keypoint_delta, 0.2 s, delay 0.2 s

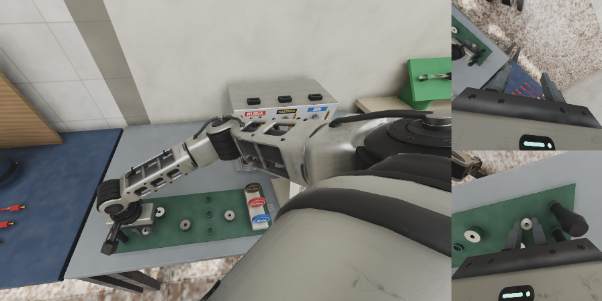R -248 567 195, 0 100 0, -99 0 -12, 22. L -432 187 -89, 0 100 0, -75 0 -66, 61. Base. Head -42 47. Camera 1346, 0 73 68, 100 0 0

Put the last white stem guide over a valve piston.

R544450538479501498521501503 L500500500 B500500500 E501500
